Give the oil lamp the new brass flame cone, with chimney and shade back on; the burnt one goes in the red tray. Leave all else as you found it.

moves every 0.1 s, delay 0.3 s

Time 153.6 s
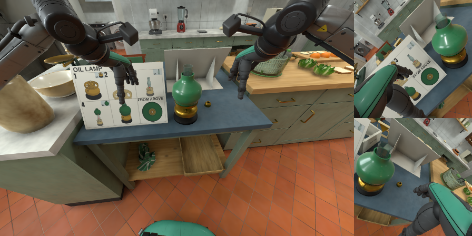C543 R550549339500600499511501599096t515488623i521606624m504606625r487607622l472604602e610533268 L460550338499600499489499401096t515512623i521394624m504394625r487393622l472396602e388540280 E505537

hold
R500496500
R500489500
R500478500
R500468499
R500467499
R500474499
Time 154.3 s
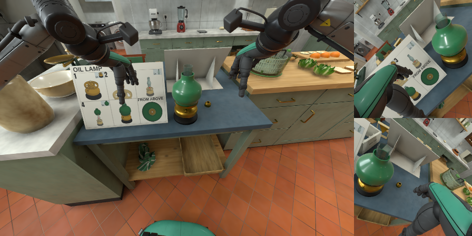C543 R550546339500600499511501599096t515488623i521606624m504606625r487607622l472604602e609533268 L460550338499600499489499401096t515512623i521394624m504394625r487393622l472396602e388540280 E505537

R500485500
hold
R500499500
hold
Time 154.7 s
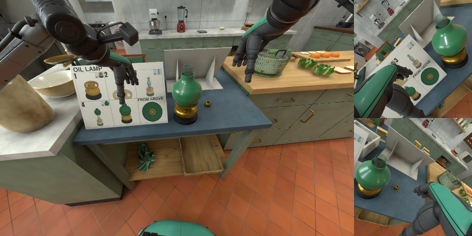C543 R550534339500600499511501599096t515488623i521606624m504606625r487607622l472604602e607528270 L460550338499600499489499401096t515512623i521394624m504394625r487393622l472396602e389540280 E505537

hold
B503498506
B511494521
B520490539
B527486552
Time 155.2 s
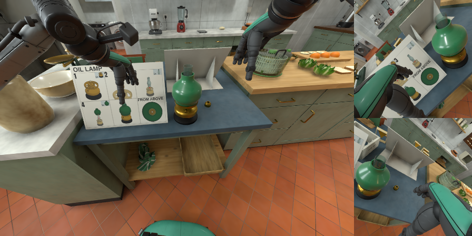C543 R550533339500600499511501599096t515488623i521606624m504606625r487607622l472604602e607527271 L460550338499600499489499401096t515512623i521394624m504394625r487393622l472396602e388540280 E505537

B529485556
B526487551
B518491536
B508495517
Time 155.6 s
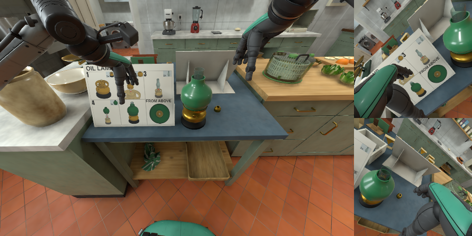C543 R550534339500600499511501599096t515488623i521606624m504606625r487607622l472604602e607527267 L460550338499600500489500401096t515512623i521394624m504394625r487393622l472396602e389540281 E505537

hold
hold
hold
hold
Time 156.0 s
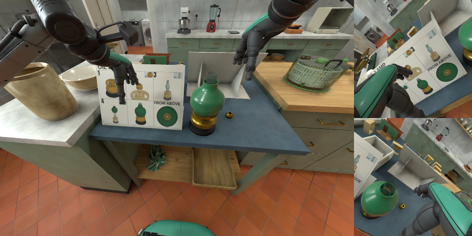C543 R550534339500600499511501599096t515488623i521606624m504606625r487607622l472604602e606527270 L460551338499600499489499401096t515512623i521394624m504394625r487393622l472396602e388540279 E505537

hold
hold
hold
hold
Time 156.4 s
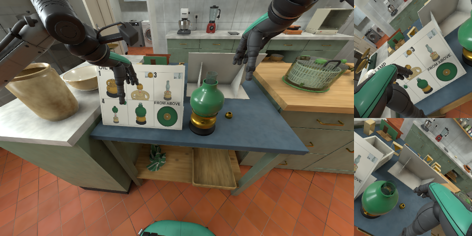C543 R550534339500600499511501599096t515488623i521606624m504606625r487607622l472604602e606527271 L460550338499600499489499401096t515512623i521394624m504394625r487393622l472396602e388540280 E505537

hold
R501500500 L501500501m500501500r500501500
R505499498t500506501i500494501m500494500r500494500l500496502 L506498501500502500500t500494501i500506501m500506500r500506500l500504502
R512497495500501500500t500511501i500489501m500488500r500488500l500491504 L513496502500504500500t500489501i500511501m500512500r500512500l500509504
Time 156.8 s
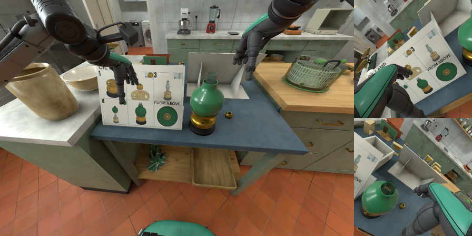C543 R550533339500600499511501599096t515488623i521606624m504606625r487607622l472604602e607527271 L460550338499600499489499401096t515512623i521394624m504394625r487393622l472396602e388540280 E505537

R523495490500503500500t500511501i500488501m500488500r500488500 L526492505500507500500t500488501i500512501m500512500r500512500
R534493486500504500500t500512500i500488500m500488500r500488500l500496502 L538489508500509500500t500489500i500510500m500511500r500511500l500504502
R544492483500505500500t500512500i500489500m500488500r500488500l501494503 L548486509500512500500t500489501i500505501m500502500r500505500l501505503
R548491481500505501500t500512500i500490500m500488500r500489500l501489503 L552485510500514500500t500499500i500500499m500501500r500501500
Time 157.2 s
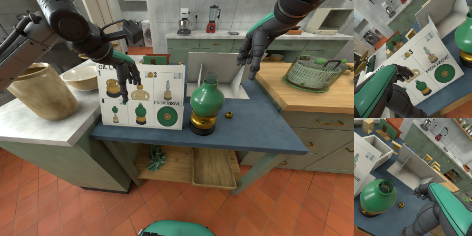C543 R553533338500600499512501599085t515497624i521596626m504597625r488597622l472598605e608527269 L463549339499600499486499401085t515503624i521404626m504403625r488403622l472402605e390540282 E505537

R550490480500505501500t500506500i500498500m500498500r500495500 L554484510501515500500t500496500i500501500m500501500r500501500l500504502
R549489480500505500500t501519498i500491499m500496499r500497500l500493500 L554484511501514499500t501481499i500509500m500507500l500502501
R545490482500505500500t500502500i500498500m500498500 L553484511501514499500t500501500i500502500m500502500e541487520
R539491484500504500500t500511499i500492500m500494500 L553484511501514499500r500501500e541485517
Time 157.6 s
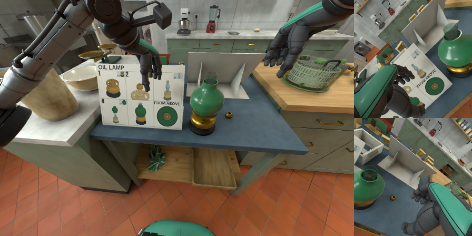C543 R570530330500600500519500598057t515511624i521583626m504583625r488583622l473587609e616527258 L482544343499600499468499405070t515495625i521410625m504409625r488409622l473408608e404539293 E505537

R528494488500503500500t499493500i500502500m500499500 L553484511501514499500m500499500
R518496493500502499500t500494500 L553485511500514499500t500504499
R508498497 L552485511500514499500
L549486511501513499500
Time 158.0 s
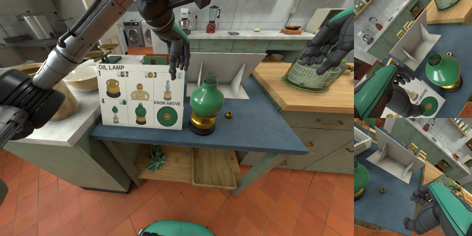C543 R588526323499600500525500597042t515521624i521577626m504579625r488581622l473583609e622527245 L505537347499600500450499413066t515493625i521413625m504412625r488411622l472409609e421533302 E505537

L540494508501511499500
L530502506501508499500
L517509504501505499500
L507512502
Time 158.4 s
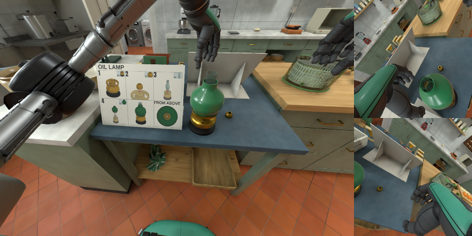C543 R591525322500600500526500597052t515514624i521580625m504580625r488581622l473583609e623527242 L525531351499600499434499425068t515495624i521412625m504412625r488411622l472410609e440527305 E505537

L501509501
hold
hold
hold
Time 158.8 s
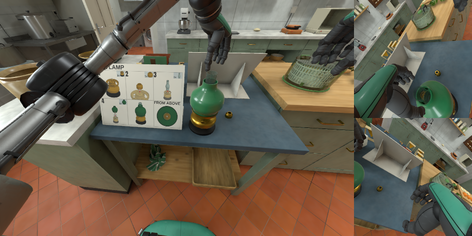C543 R591525322500600500526500597052t515514624i521580625m504580625r488581622l473583609e623527242 L532535352500600500430500429068t515495624i521412625m504412625r488411622l472410609e447527305 E505537

L500505501
L499511503
L499521504
L500528503e492513500
L500533501
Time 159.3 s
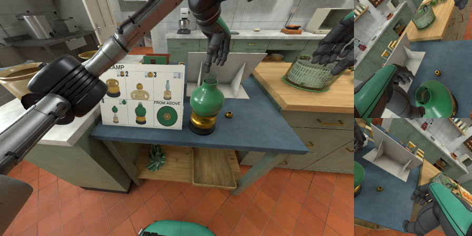C543 R591525322500600500526500597052t515514624i521580625m504580625r488581622l473583609e623527242 L532537352500600500430500429068t515495624i521412625m504412625r488411622l472410609e447528305 E505537

L500531500t500496500i500503500m500503500r500503500l500502500
L500525500t500493500i500505500m500505500r500505500l500505500
L500517499i500505500m500505500r500505500l500505500
L500508499t500494500i500505500m500505500r500505500l500505500
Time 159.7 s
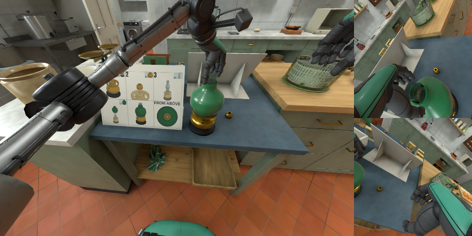C543 R591525322500600500526500597052t515514624i521580625m504580625r488581622l473583609e623528242 L532549353500600500430500429068t515495624i521412625m504412625r488411622l473410609e444534305 E505537

Lt500495500i500505500m500505500r500505500l500506500
Lt500496500i500505500m500505500r500505500l500505500
Lt500501500i500501500m500501500r500505500l500504500
Lt501485498i500508499m500504499r500504500
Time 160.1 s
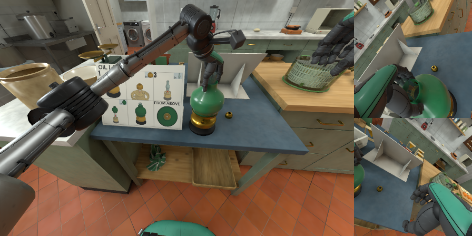C543 R591525322500600500526500597052t515514624i521580625m504580625r488581622l473583609e623528242 L532555353500600500430500429054t515487624i521419625m504418625r488418622l473417609e443539305 E505537

Lt502468493i499516498m500508498
Lt503458487i499522496m500512497
hold
Lt503460486i499526494m501516496r500503500l500503500
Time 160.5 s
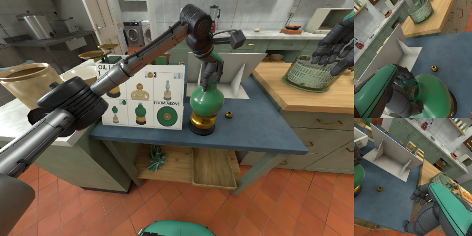C543 R591525322500600500526500597052t515514624i521580625m504580625r488581622l473583609e623528242 L532555353500600500430500429050t515485624i521420625m504420625r488424622l473422609e443539305 E505537

hold
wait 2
L500493500
L500485500
L500471500
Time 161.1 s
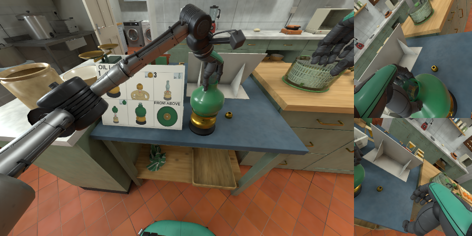C543 R591525322500600500526500597052t515514624i521580625m504580625r488581622l473583609e623528242 L532555353500600500430500429048t515482624i521420625m503419625r488426622l473425609e443539305 E505537

L500459499
R500499499 L501448499m501517496r500506499
R499499500 L500443499
R494499502500499500500 L500440499
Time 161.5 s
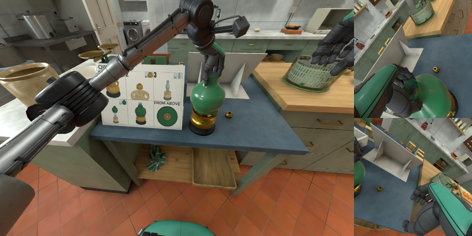C543 R591525322500600500526500597052t515514624i521580625m504580625r488581622l473583609e623527242 L532547353500600500430500429047t515482624i522421625m503419625r488426622l473425609e444536305 E505537

R487499506500498500500 L499441499m502517496r501502499
R473499513500496500500 L496445499r501501500e514460491
R461499519500494500500 L490450500501499500500
R451499523500493500500 L476463502501498500500r500504499
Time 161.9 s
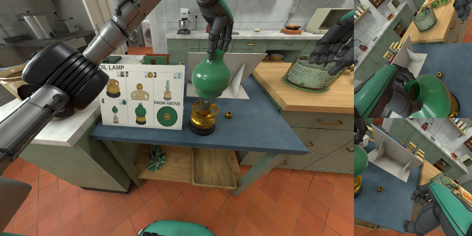C543 R590525323500600500525500597052t515514624i521580625m504580625r488581622l473583609e623527243 L532524354500600500430500429047t515482624i522421625m502419625r487428622l473425609e450523304 E505537

R447499525500492500500 L462477504500496500500r500503499
R446499526500492500500 L450489506500495500500
R446499526501492500500 L444496506500494500500
R446499526501492500500 L442499505500494500500
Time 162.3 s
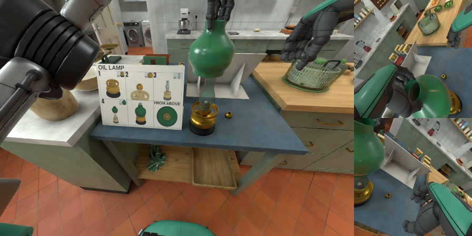C543 R574525331500600500517500599052t515514624i521580625m504580625r488581622l473583609e618526255 L526507354500600500431500428047t515482624i522421625m503419625r487428622l473425609e453510301 E505537

R447499526501492500500 L442499504500494500500
R448500525501492500500 L442498504500495500500
R451504523501492500500 L443498505500495500500e464505494
R461515519501494500500 L446498505500495501500e468503492
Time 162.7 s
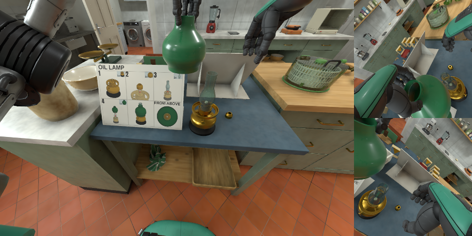C543 R552525342500600499505501600052t515514624i521580625m504580625r488581622l473583609e606524270 L504506357500600500437500422047t515482624i522421625m503419625r487428621l473425609e438513302 E505537

R473525513501496500500 L452499504499495501500e473502492
R487525506 L466498502499496500500
R496521502500499501500 L480499501
R500508500 L492496500
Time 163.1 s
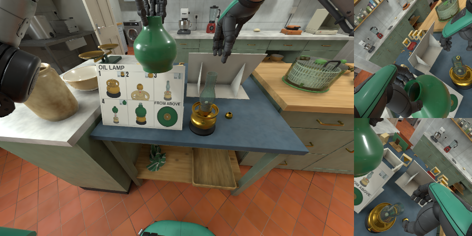C543 R534529352501600500495500600052t515514624i521580625m504580625r488581622l473583609e594523281 L481506359500600501443501418047t515482624i522421625m503419625r487428621l473425609e424517301 E505537

R501504499
hold
hold
hold
